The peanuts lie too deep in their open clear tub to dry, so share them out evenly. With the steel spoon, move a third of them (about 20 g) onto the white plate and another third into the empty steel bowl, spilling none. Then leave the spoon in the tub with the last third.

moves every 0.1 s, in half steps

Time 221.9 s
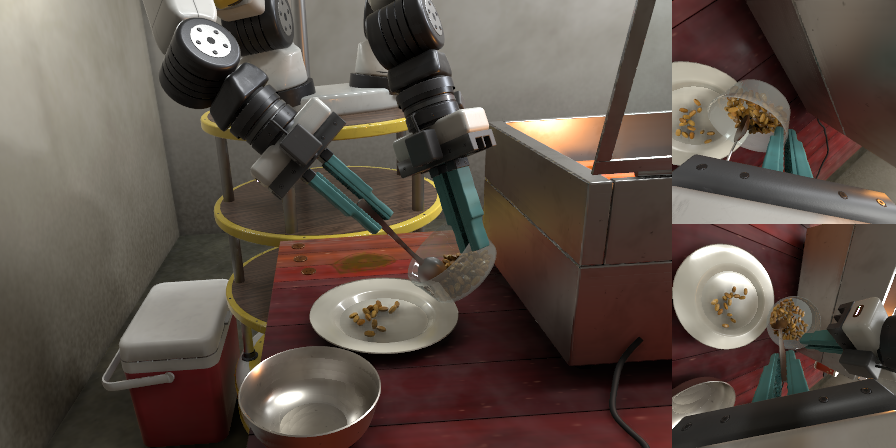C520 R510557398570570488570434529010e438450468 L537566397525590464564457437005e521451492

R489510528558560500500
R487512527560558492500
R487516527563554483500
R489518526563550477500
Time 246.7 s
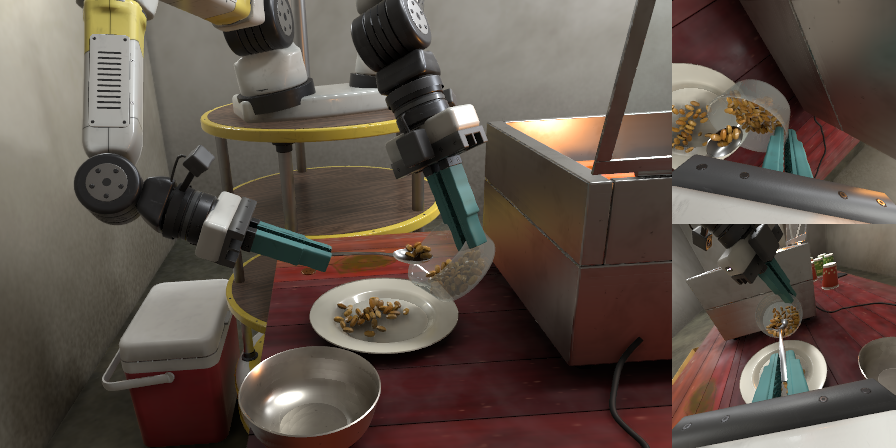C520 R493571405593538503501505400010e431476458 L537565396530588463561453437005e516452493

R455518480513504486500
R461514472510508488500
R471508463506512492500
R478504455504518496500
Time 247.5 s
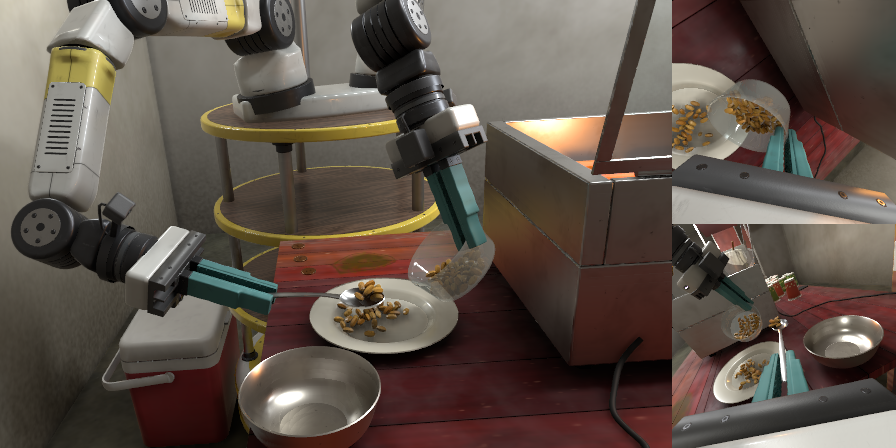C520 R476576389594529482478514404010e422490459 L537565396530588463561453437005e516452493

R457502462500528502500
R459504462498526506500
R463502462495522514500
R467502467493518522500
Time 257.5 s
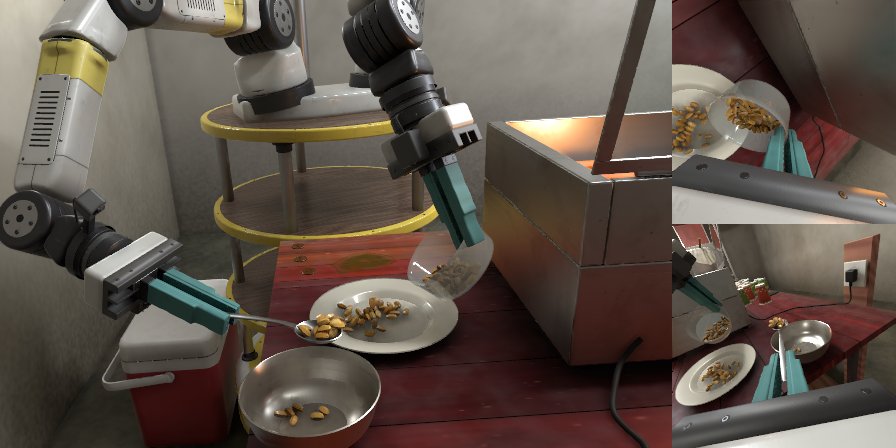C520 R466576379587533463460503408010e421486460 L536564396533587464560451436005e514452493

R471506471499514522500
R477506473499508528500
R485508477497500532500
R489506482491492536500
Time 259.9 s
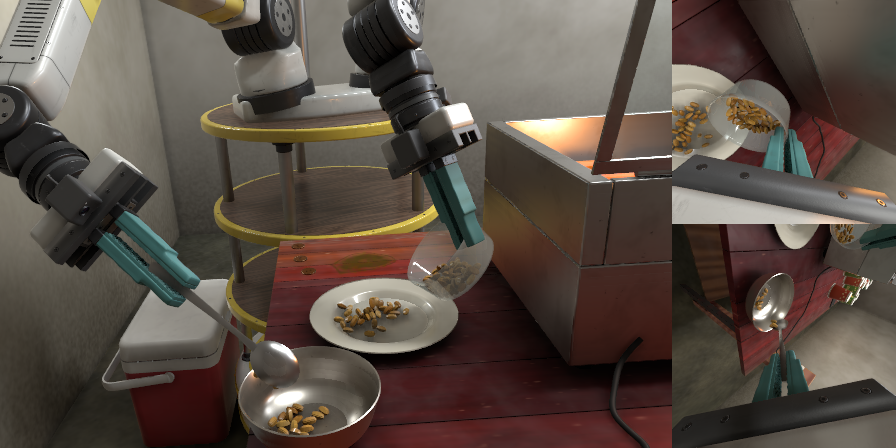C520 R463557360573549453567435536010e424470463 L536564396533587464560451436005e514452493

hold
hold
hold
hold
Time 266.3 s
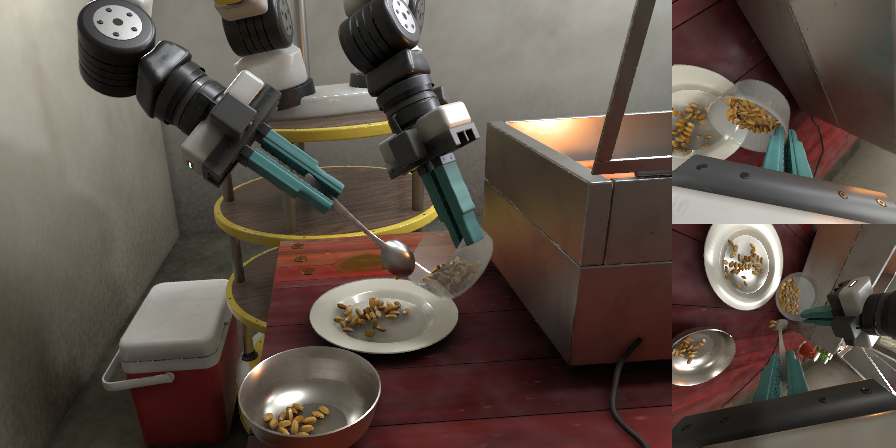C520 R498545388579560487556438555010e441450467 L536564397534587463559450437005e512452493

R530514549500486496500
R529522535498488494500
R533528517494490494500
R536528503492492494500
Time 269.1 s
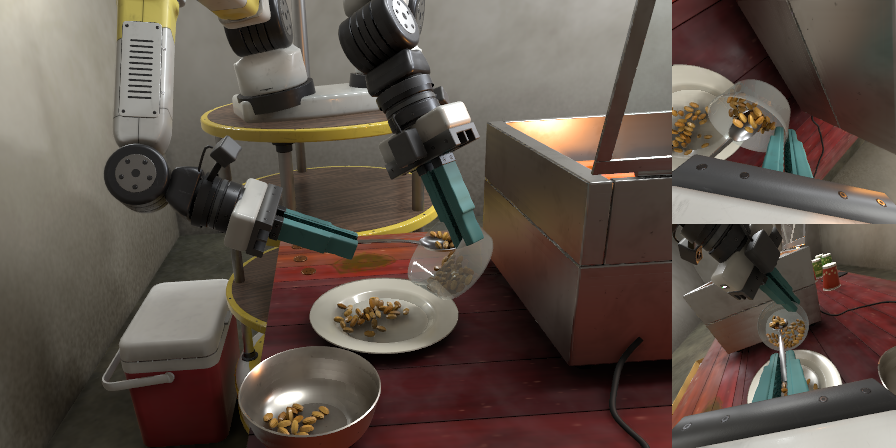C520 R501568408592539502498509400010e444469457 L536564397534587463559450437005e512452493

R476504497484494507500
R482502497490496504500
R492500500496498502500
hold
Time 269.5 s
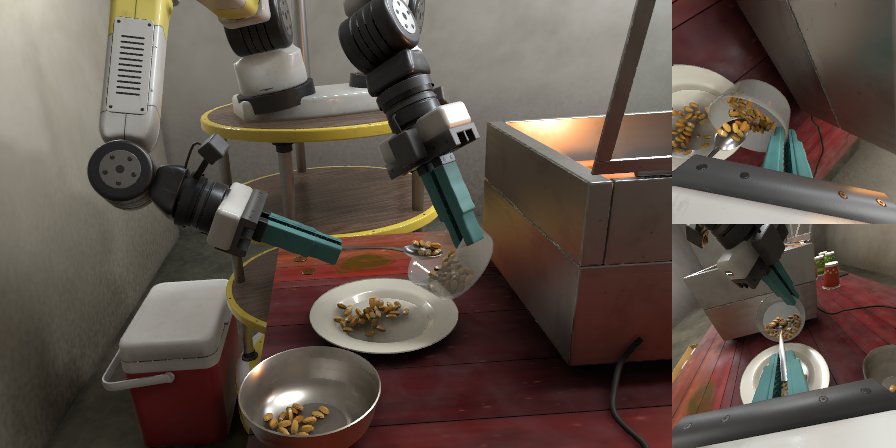C520 R497569407591542501501501400010e443469458 L536564397534587463559450437005e512452493

hold
hold
hold
hold
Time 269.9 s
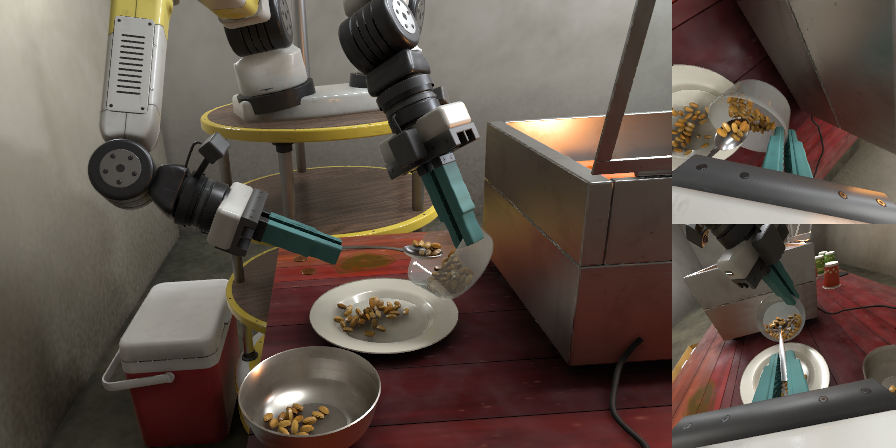C520 R497569407591542501501501400010e443469458 L536564397534587463559450437005e512452493

hold
hold
hold
hold
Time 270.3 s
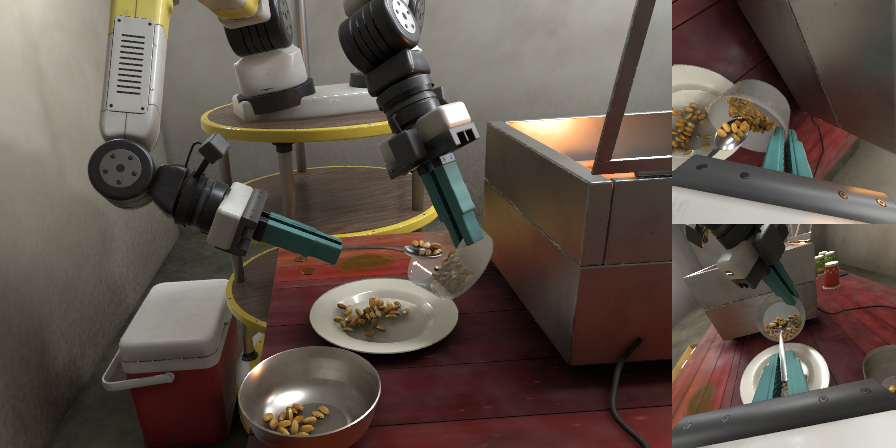C520 R497569407591542501501501400010e443469458 L536564397534587463559450437005e512452493

hold
hold
hold
hold
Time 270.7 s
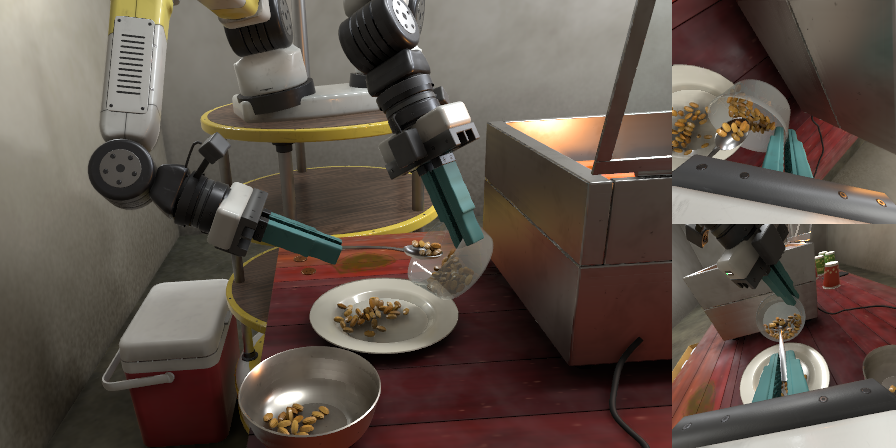C520 R497569407591542501501501400010e443469458 L536564397534587463559450437005e512452493

hold
R492502500500500496500
R480508497500500492500
R466516493503500486500
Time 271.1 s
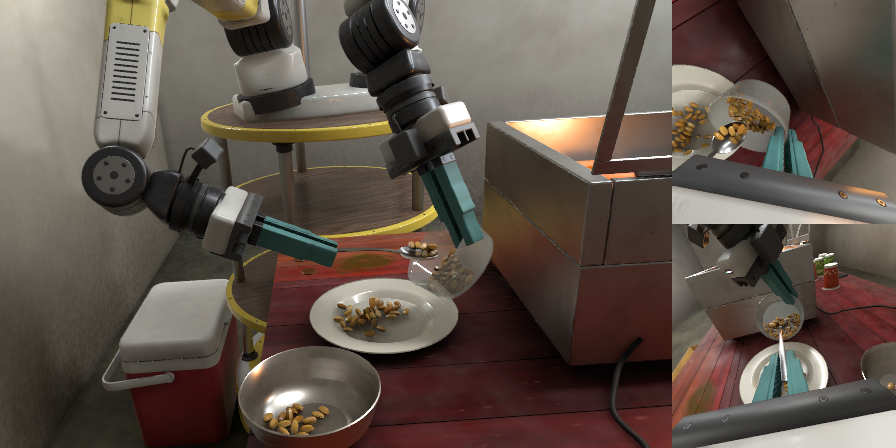C520 R495570406592539502501501400010e441472457 L536564397534587463559450437005e512452493

R457520486505500484500
R455520480505502484500
R461516472503506486500
R470510461502512492500
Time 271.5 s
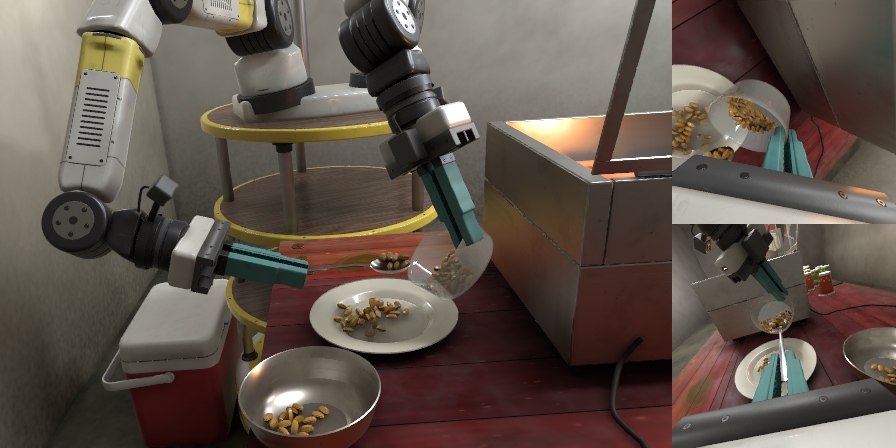C520 R486574401596529501500504400010e434487456 L536564397534587463559450437005e512452493

R478504453502518496500
R476502453500524498500
R468502455500526500500
R462502456500528500500
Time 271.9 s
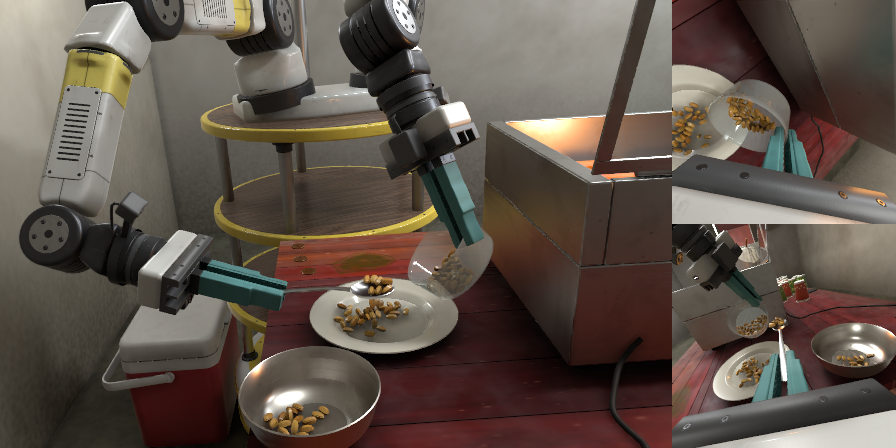C520 R479576391595527486484506401010e429491456 L536564397534587463559450437005e512452493

R460502456500530500500
R460502456500530502500
R464502458498528506500
R466502461498524512500
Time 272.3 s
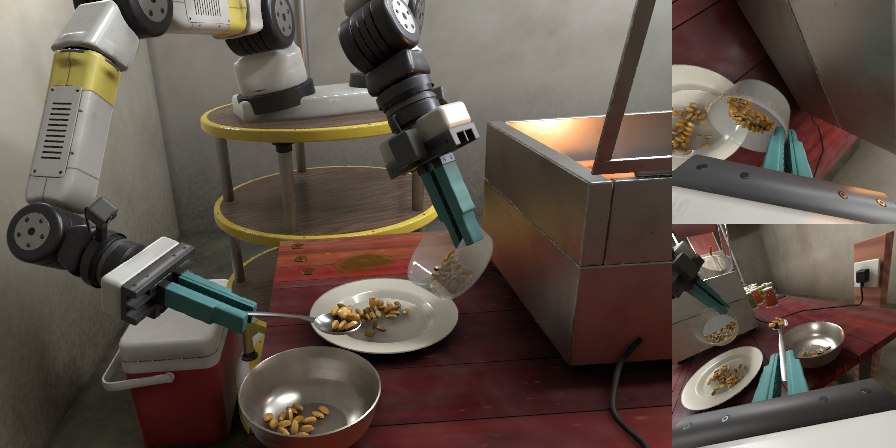C520 R472577382591528468466505406010e425489458 L536564397534587463559450437005e512452493

R469502465499518520500e516476499
R477502469501512526500
R485504473501506532500
R489504478495498534500
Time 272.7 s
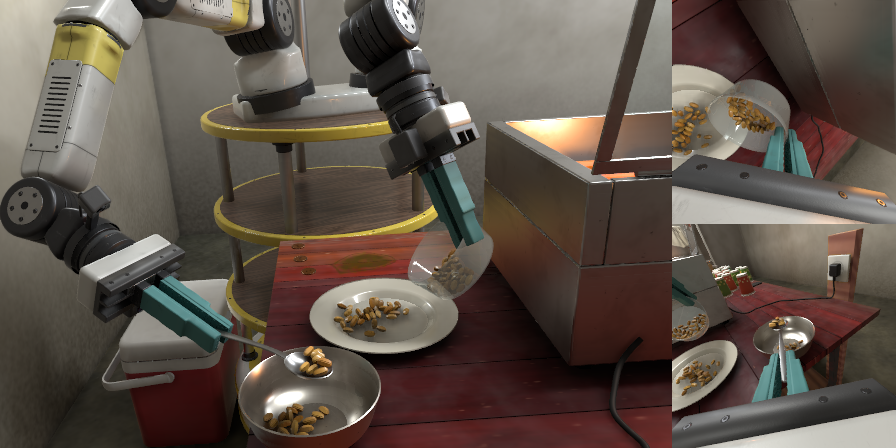C520 R466578374581541458454498411010e429482458 L536564397534587463559450437005e512452493

R491504482489490536500
R493500484476482537500
R497496482462472539500
R497490482454466540500
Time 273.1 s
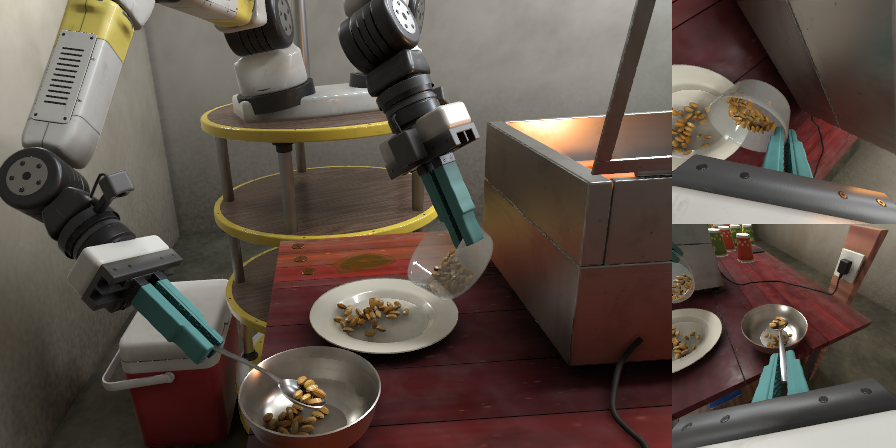C520 R463579368570557458471470409010e435478457 L536564397534587463559450437005e512452493

R499486482450462540500
R501486484446460538500
R503488486441458536500
R502486488435456533500e488508502
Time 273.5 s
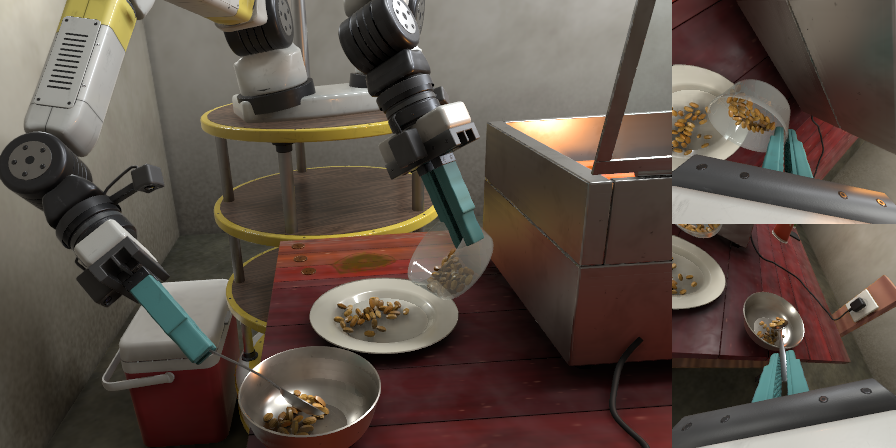C520 R463577364566560455511432427010e435475458 L536564397534587463559450437005e512452493

R502484488429454531500e482518501
R504484488427452529500
R502484490427452529500
R504484494427454529500
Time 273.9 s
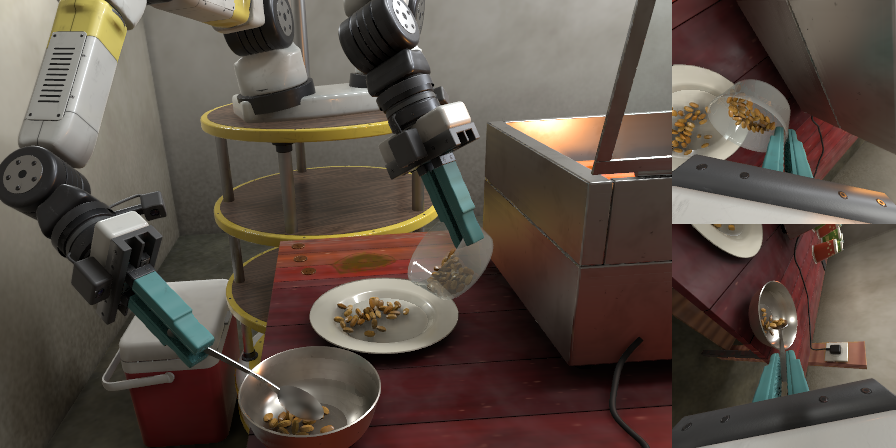C520 R464574361571549450546413481010e430479458 L536564397534587463559450437005e512452493

R506482498429456529500
R508478502437460527500
R508468502451468524500
R508452500475482519500
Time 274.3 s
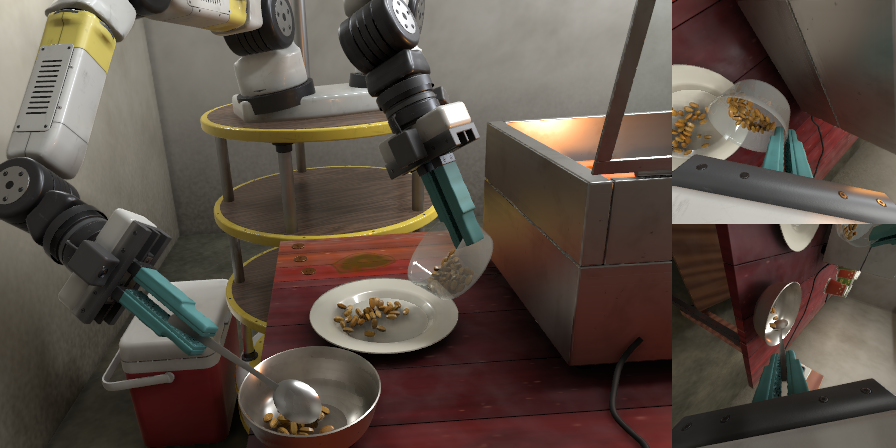C520 R465569361577540451560428535010e426482459 L536564397534587463559450437005e512452493

R508436498493494516500
R508438498505500514500
R508454498510502510500
R506474498508502504500
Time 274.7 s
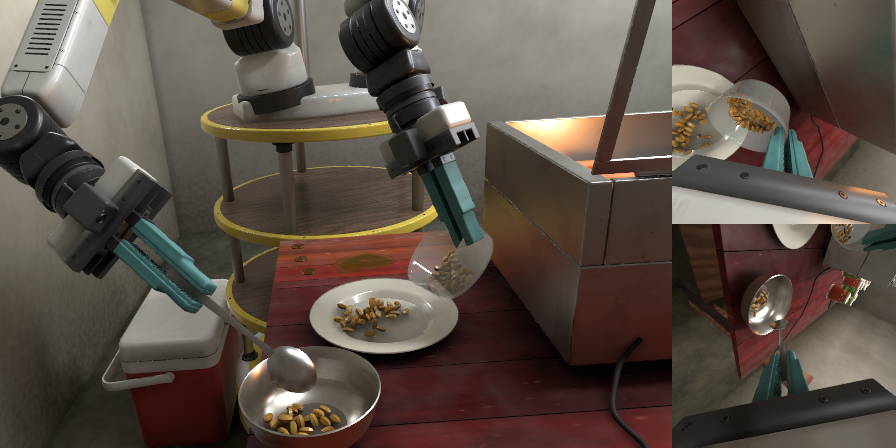C520 R467558360574548453566435536010e431470460 L536564397534587463559450437005e512452493

hold
R500496502
R500498504498500500500
hold
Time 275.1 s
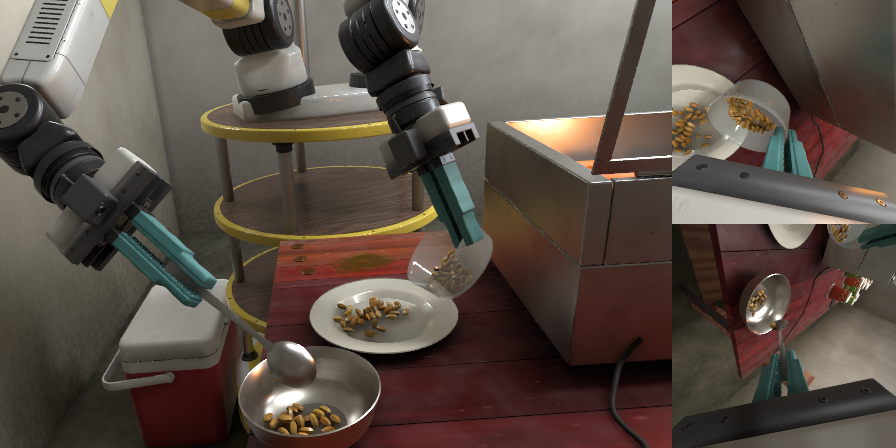C520 R467557359573549453567435535010e431469461 L536564397534587463559450437005e512452493

R502496502
R502496502
hold
hold
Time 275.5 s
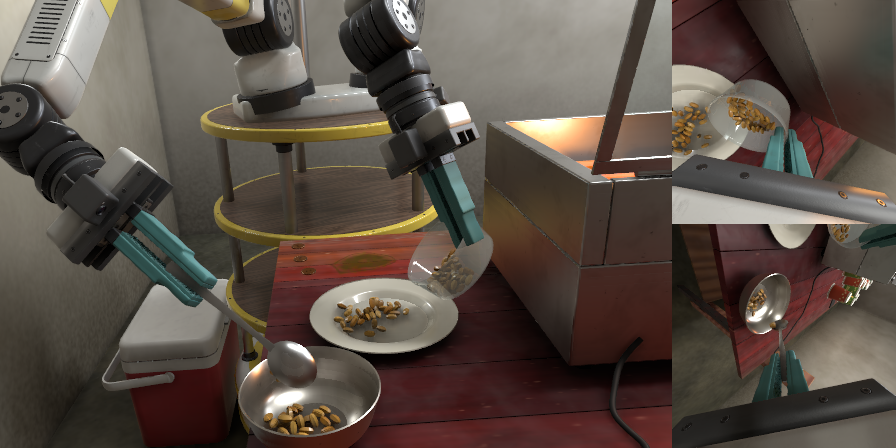C520 R467557359573549453567435535010e431469461 L536564397534587463559450437005e512452493

R510494510500498502500
R521490519502494502500 L500498502500498498500
R539480532504486502500 L500496502
R554476546504480504500e532474501 L500496504498500498500
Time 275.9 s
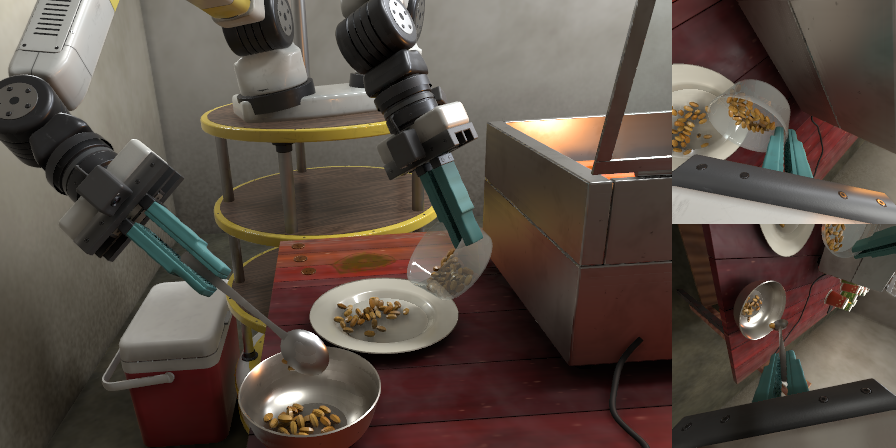C520 R470556362574551456566435537010e433466461 L536564396535586464559450437005e511453493

R566470555504476506500
R572470559504474506500
R574468559504474504500
R574468559506474504500 L500498502
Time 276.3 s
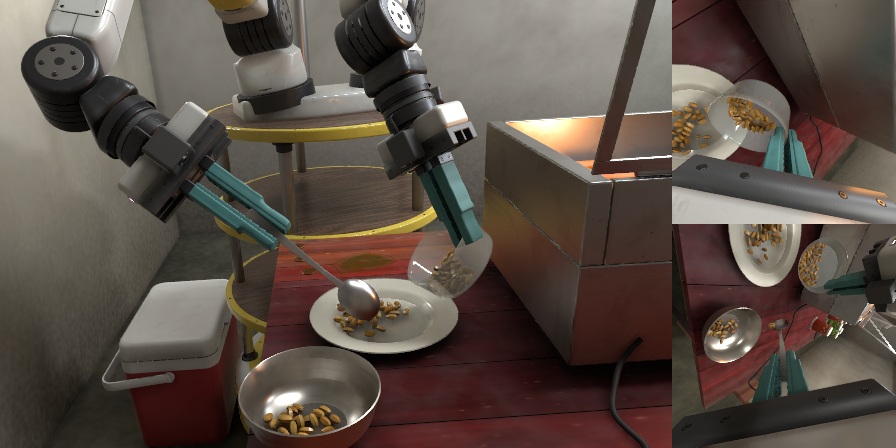C520 R486549375579555473561437548010e441457463 L536564397536586463558449437005e511452493

R568474561506476506500
R558482562504478506500
R543492564502480502500
R532504561502482500500
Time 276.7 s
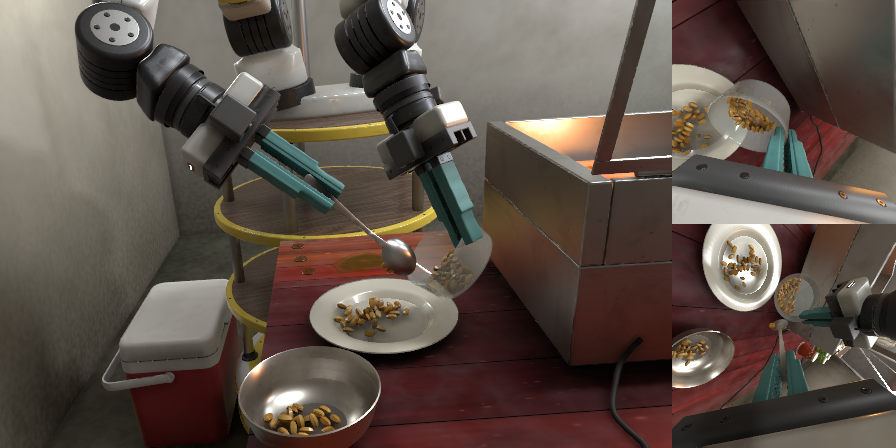C520 R497545386580559486555437555010e446450466 L536564397536586463558449437005e511453493

R528514547500486496500
R531522531498490494500e509522486
R535526513494490492500
R540524502490490494500
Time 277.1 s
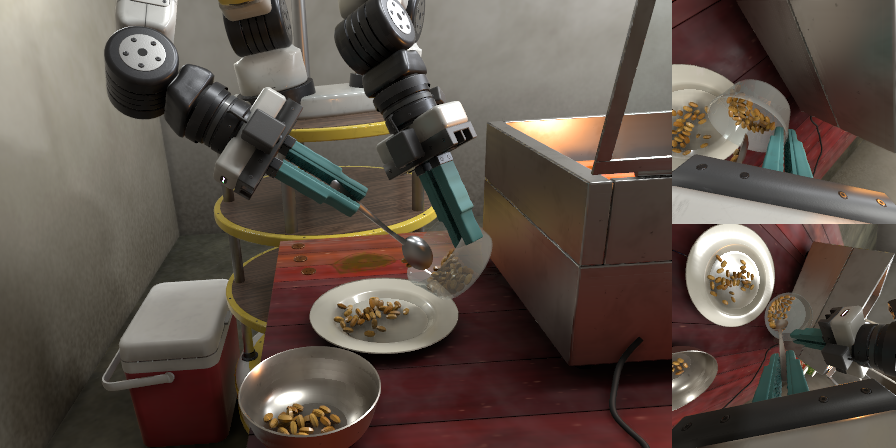C520 R505550395583555495546436561010e448452464 L536564397536586463558449437005e511453493

R530526497496498498500
R522524501504504502500
R508522508520518505500
R493522516538532510500
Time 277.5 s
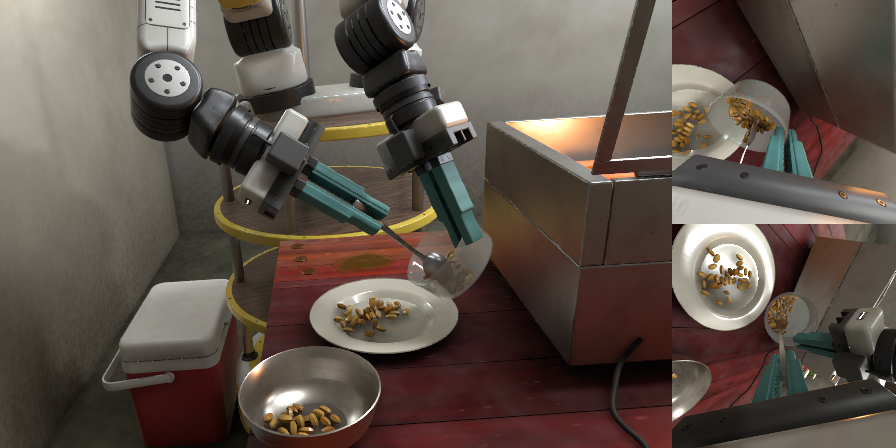C520 R510555394583555495547435560010e450455462 L536564397536586463558449437005e511453493

R489518524550544512500
R491512528558550512500
R491510532564552507500 L502498502500500500500
R491510530566554501500
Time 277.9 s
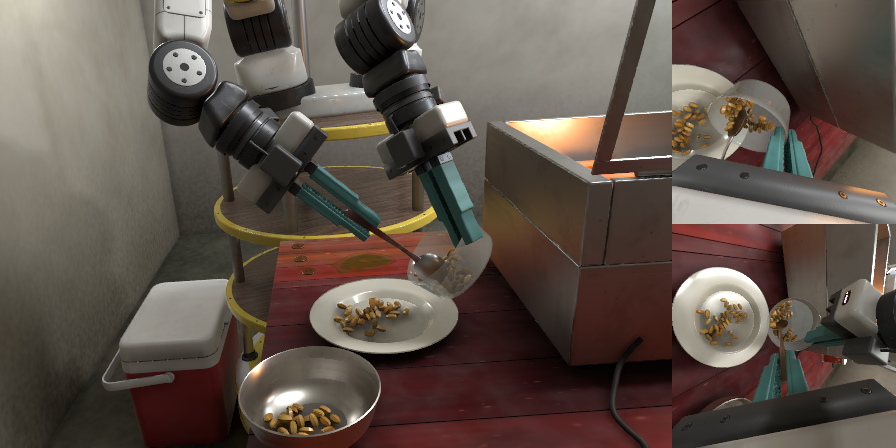C520 R507559400575565491566425504010e455449466 L536564397536586463558449437005e511453493

R491512530566552493500 L500498502
R493514530567548487500e508518488
R495514528569546481500e501530482
R499514526569544477500e493538480
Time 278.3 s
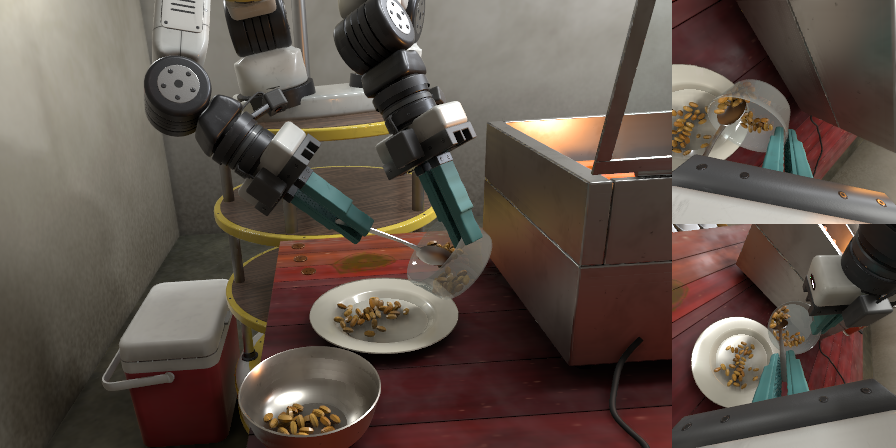C520 R505562405577564494553431450010e456451464 L535564397536586463558449437005e511453493

R505512524569542475500
R511510520569538473500
R516508513567532473500
R518506505563528473500
